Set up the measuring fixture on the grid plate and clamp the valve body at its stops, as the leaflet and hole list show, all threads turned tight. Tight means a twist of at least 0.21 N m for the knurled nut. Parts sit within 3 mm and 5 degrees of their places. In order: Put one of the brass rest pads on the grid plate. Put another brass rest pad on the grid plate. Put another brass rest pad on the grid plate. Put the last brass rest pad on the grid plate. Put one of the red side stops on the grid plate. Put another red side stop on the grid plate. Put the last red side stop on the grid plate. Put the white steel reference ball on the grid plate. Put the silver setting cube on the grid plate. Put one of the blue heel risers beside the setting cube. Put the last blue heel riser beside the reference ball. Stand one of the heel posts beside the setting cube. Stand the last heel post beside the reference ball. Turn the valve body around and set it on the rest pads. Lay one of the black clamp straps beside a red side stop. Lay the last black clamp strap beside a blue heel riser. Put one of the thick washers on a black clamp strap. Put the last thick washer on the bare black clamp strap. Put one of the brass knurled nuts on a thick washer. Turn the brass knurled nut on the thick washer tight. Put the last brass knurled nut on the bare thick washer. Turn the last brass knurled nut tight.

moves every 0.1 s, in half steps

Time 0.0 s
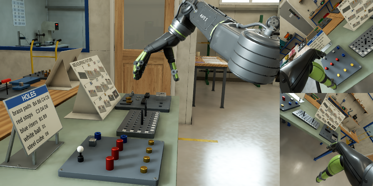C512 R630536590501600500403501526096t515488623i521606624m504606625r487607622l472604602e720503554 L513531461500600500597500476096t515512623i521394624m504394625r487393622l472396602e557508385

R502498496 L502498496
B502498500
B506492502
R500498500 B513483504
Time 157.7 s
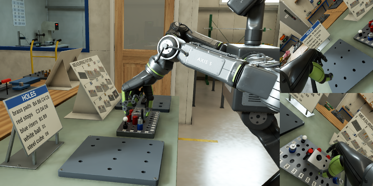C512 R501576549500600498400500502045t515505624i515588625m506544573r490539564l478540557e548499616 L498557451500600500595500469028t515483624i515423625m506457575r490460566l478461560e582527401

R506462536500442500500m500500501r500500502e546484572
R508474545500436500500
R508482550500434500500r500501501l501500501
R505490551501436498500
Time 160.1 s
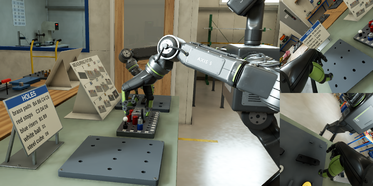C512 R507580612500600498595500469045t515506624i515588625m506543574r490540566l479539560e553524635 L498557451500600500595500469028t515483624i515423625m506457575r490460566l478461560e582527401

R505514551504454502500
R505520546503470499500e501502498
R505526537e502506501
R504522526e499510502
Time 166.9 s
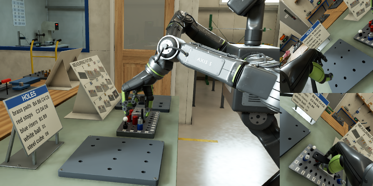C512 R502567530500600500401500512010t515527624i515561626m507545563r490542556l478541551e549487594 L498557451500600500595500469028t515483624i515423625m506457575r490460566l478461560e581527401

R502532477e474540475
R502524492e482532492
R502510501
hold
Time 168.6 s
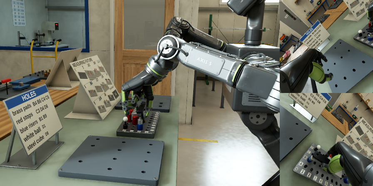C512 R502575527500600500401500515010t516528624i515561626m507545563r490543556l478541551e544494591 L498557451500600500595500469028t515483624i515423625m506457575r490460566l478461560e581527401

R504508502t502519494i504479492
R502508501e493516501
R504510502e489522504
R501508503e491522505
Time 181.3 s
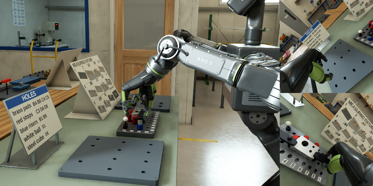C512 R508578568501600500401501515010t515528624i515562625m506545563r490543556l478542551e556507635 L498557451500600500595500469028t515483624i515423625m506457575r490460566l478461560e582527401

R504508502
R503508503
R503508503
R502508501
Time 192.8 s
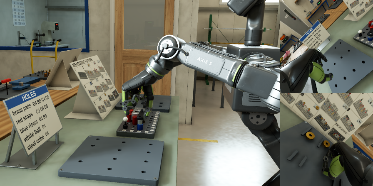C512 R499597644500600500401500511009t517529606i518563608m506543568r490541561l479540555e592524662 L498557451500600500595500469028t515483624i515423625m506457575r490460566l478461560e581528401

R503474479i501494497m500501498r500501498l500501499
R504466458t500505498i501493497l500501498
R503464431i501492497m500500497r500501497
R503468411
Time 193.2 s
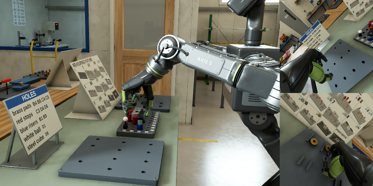C512 R499592635499600500401499511009t517529607i518563608m506544566r490542559l478541553e591522662 L499557451500600500595500469028t515483624i515423625m506457575r490460566l478461560e582528401

R504472405t500506497m500500497r499501498l500501498e465482486
R506474406500498500500e458476481
R507474404e456482480
R507476404e450484475
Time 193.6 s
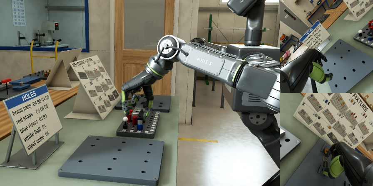C512 R500586615499600500401499511009t517529607i518563609m506544563r490543557l478542551e583518658 L498557451500600500595500469028t515483624i515423625m506457575r490460566l478461560e581528401

R505476403
R505476403499498497500
R507478404
R507476404e440476453
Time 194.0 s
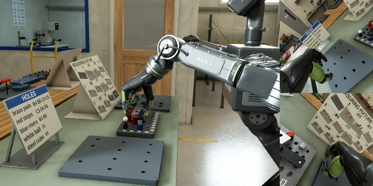C512 R501581594500600500400500510009t517529607i518563609m506544563r489543557l478542551e571515651 L498557451500600500595500469028t515483624i515423625m506457575r490460566l478461560e582527401

R507476404e439474446
R506476406e443474443
R506476406500498500500
R504476405
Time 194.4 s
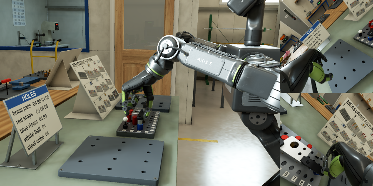C512 R502577575500600500400500510009t517529607i518563609m506544563r489543557l478542551e558509638 L498557451500600500595500469028t515483624i515423625m506457575r490460566l478461560e582528401

R505478403
R506480406e452482423
R506482406e457484421
R506484406499498502500e461488416
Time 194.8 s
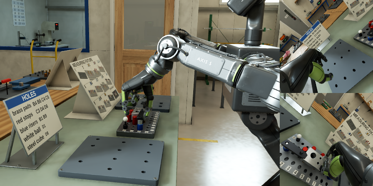C512 R502572552500600500400500509009t517529607i518563609m506544563r489543557l478542551e548506622 L498557451500600500595500469028t515483624i515423625m506457575r490460566l478461560e582528401

R508496411e467494419
R505508421i502492495m500501499r500501499
R503522446
R503528470
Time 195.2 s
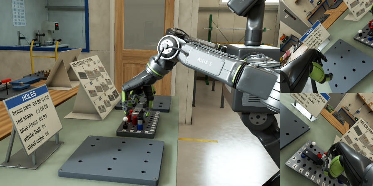C512 R503574535500600500400500508009t517529607i518563608m506545562r490543556l478542551e542507606 L498557451500600500595500469028t515483624i515423625m506457575r490460566l478461560e581528401

R502520490
R503508499
hold
hold
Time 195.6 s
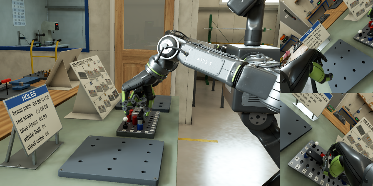C512 R503577533500600500400500508009t517529607i518563608m506545562r490543556l478542551e541509605 L498557451500600500595500469028t515483624i515423625m506457575r490460566l478461560e581528401

R504498502
hold
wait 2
R503498503
R502498505
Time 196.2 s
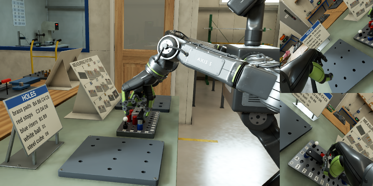C512 R503577533500600500400500508009t517529607i518563608m506545562r490543556l478542551e541509605 L498557451500600500595500469028t515483624i515423625m506457575r490460566l478461560e581528401

hold
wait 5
R504500500
R504504500
R504508500
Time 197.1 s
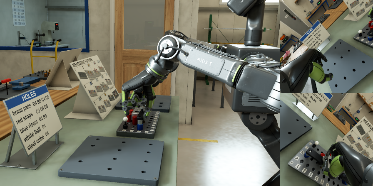C512 R503578533500600500400500508009t517529607i518563608m506545562r490543556l478542551e541509605 L498557451500600500595500469028t515483624i515423625m506457575r490460566l478461560e581528401

R502508501
R502506501
R504508502
R504508502
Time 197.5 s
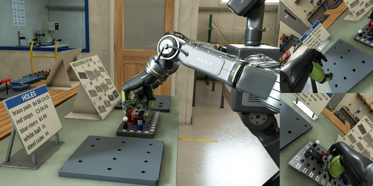C512 R503580533500600500400500508009t517529607i518563608m506545562r490543556l478542551e541510605 L498557451500600500595500469028t515483624i515423625m506457575r490460566l478461560e581528401

R502508501
R502508501
R502508501
R504506502
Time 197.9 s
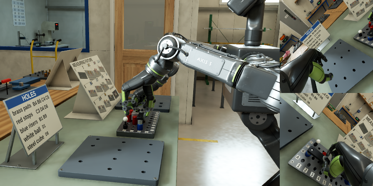C512 R503582533500600500400500508009t517530607i518563608m506545562r490543556l478542551e540512604 L498557451500600500595500469028t515483624i515423625m506457575r490460566l478461560e581528401

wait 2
R502500501t500503499i500496499
R502498501t500500501i500499500
R504496502t500498500i500502500
R504492502t500495500i500504500
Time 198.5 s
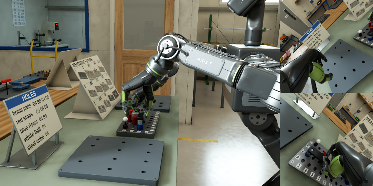C512 R504582533500600500400500508010t516529607i518564608m506545562r490543556l478542551e540512604 L498557451500600500595500469028t515483624i515423625m506457575r490460566l478461560e581528401

R501480503t499492500i499509500m500499503r500499502l500499501
R501468507t500495500i499507500m500499506r500498506l501498505
R503460523500496500500r500499504l500499503e512474521
R502460543500492500500m500500506r500497504l501498503e521472545
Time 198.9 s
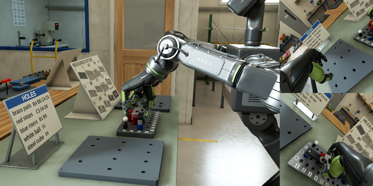C512 R503576535500600500400500507020t516522607i517572608m506544567r490542561l478540555e542508607 L498557451500600500595500469028t515483624i515423625m506457575r490460566l478461560e581528401

R501472571500486500500m500500506r500499504l501498503e532482574
R501486593500482500500r500499505
R501498604500480500500m500500503r500500502
R499506603500480500500r500500502l500500501
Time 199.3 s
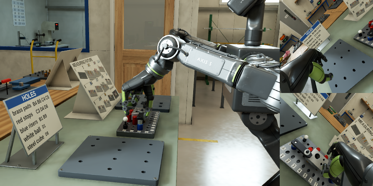C512 R503573553500600500400500495021t516522607i517572608m506544573r490540565l479538558e550507626 L498557451500600500595500469028t515483624i515423625m506457575r490460566l478461560e581528401

R498510605501482498500
R500510601501482498500l500501501e566516581
R500510601500480500500e571516575
R500510601499480502500l500501501e573516566
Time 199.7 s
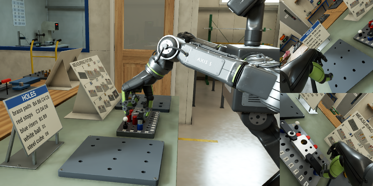C512 R502576575500600500402500480020t516522607i517572608m506544574r490540566l478539559e565511645 L498557451500600500595500469028t515483624i515423625m506457575r490460566l478461560e582528401

R501512604500482500500
R500512606500482500500
R498512605500480500500
R499510603500480500500
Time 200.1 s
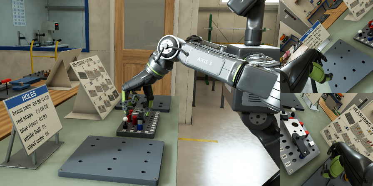C512 R502579597500600500406500467020t516522607i517572608m506544574r490540566l478539560e580516656 L498557451500600500595500469028t515483624i515423625m506457575r490460566l478461560e582528401

R500510601500480500500
R499510603502480501500
R499510603502480501500
R499512603500480500500e528514511
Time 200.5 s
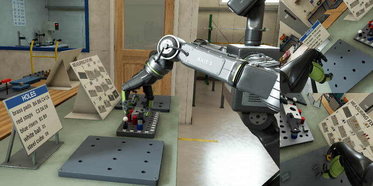C512 R501581619500600500411500453020t516522607i517572608m506544574r490540566l478539560e590521662 L498557451500600500595500469028t515483624i515423625m506457575r490460566l478461560e582528401

R498512600500480500500
R498512600502480501500
R500516601502480501500
R501518599502480501500
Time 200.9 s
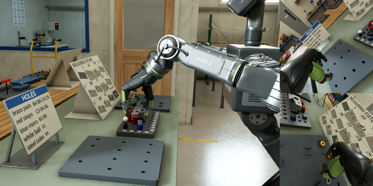C512 R500585642500600500419500441020t516522607i517572608m506544574r490540566l478539560e592525662 L498557451500600500595500469028t515483624i515423625m506457575r490460566l478461560e581528401

R499524588502484501500
R499530574500488500500
R500532553
R501530531e485508495
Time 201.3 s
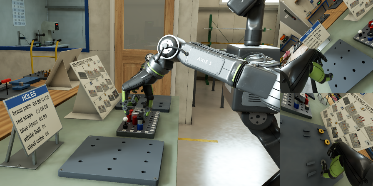C512 R500591658500600499425500434020t516522607i517572608m506544574r490540566l478539560e587530661 L498557451500600500595500469028t515483624i515423625m506457575r490460566l478461560e582528401

R500520513502500501500
R502508505
hold
hold
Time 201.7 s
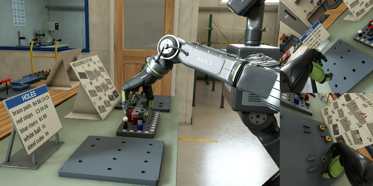C512 R500594660500600500425500434020t516522607i517572608m506544574r490540566l478539560e586530661 L499557451500600500595500469028t515483624i515423625m506457575r490460566l478461560e582528401

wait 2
R501498498
R502498496
hold
R501496498
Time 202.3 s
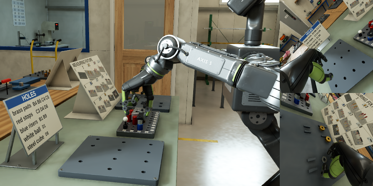C512 R500594659500600500425500434020t516522607i517572608m506544574r490540566l478539560e586530661 L498557451500600500595500469028t515483624i515423625m506457575r490460566l478461560e582528401

hold
hold
hold
R500502500
R498508499
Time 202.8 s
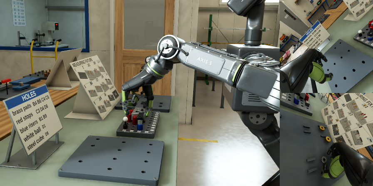C512 R500594659500600500425500434020t516522607i517572608m506544574r490540566l478539560e586530661 L498557451500600500595500469028t515483624i515423625m506457575r490460566l478461560e582528401

R498510499
R500508500
R502508501
R503508499
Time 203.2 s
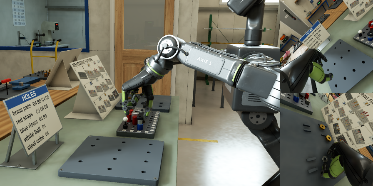C512 R499597660500600500425500434020t516522607i517572608m506544574r490540566l478539560e585531660 L498557451500600500595500469028t515483624i515423625m506457575r490460566l478461560e582528401

R503508499
R501508498
R502506501
R502498501
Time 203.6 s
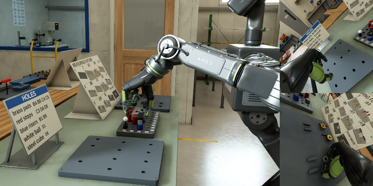C512 R499598659500600500425500434020t516522606i517571607m506544574r490540566l478539560e585532660 L499557451500600500595500469028t515483624i515423625m506457575r490460566l478461560e582528401

hold
hold
hold
Ri499500501
R503498499
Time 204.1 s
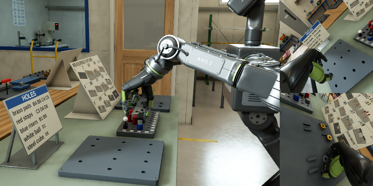C512 R499598659500600500425500434020t516522607i517572608m506544574r490540566l478539560e585532660 L498557451500600500595500469028t515483624i515423625m506457575r490460566l478461560e582528401

Rt501505499i500495500
Rt501505500
Ri501495500
Ri500495500
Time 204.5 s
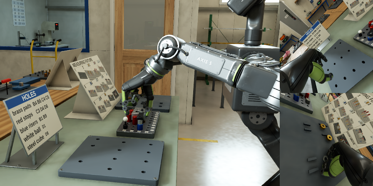C512 R499598659500600500425500434013t517527607i517566608m506544574r490540566l478539560e585532660 L498557451500600500595500469028t515483624i515423625m506457575r490460566l478461560e582528401

Rt500501500i500495500
Rt500502500i500495500
Ri500499500
R502500501t500501499i500498499r500500499
Rt500502498i500497498m500500498r500500497l501500498
Rm500500497
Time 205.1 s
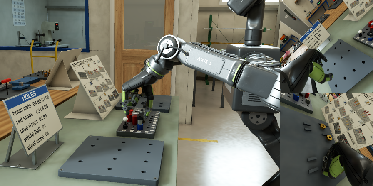C512 R499598660500600500425500434010t517529606i518563607m506544573r490540564l479539558e585532660 L498557451500600500595500469028t515483624i515423625m506457575r490460566l478461560e582528401

Rt501503499i501495499m500500497r500500497l501500497
R503500499m500500497r500500497
Rt500503499m500500497l500500498
Rt500504498i501495498m500500497r500501497l500500498
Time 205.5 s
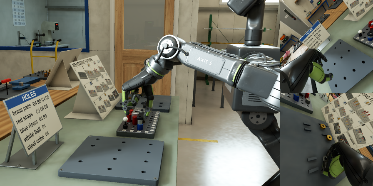C512 R499598659500600500425500434009t518529607i518563608m506544569r490540561l479540556e585532660 L499557451500600500595500469028t515483624i515423625m506457575r490460566l478461560e582528401

hold
Rt500505498i501493497m500500497r500501498l500501498
Rm500500497r500501498l501501498
hold
Rm500501498r500501498l500501498
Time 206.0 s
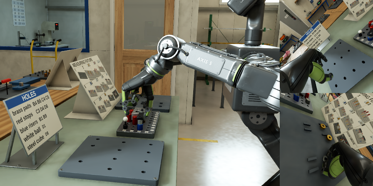C512 R499598659500600500425500434009t518529607i518563608m507544565r490541558l479541553e585532660 L498557451500600500595500469028t515483624i515423625m506457575r490460566l478461560e582528401

R502496501
R503488499
R502480490m500500499r500501499
R504472471500504500500
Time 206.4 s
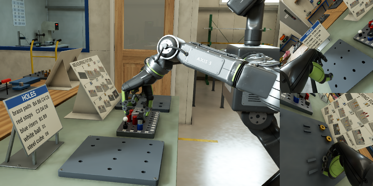C512 R499595658500600500424500434009t518529607i518563608m507545563r490542557l478541552e586531660 L498557451500600500595500469028t515483624i515423625m506457575r490460566l478461560e582528401

R506468448500510500500
R508468425500514500500
R509472408500516500500
R510474401500516500500e518476504
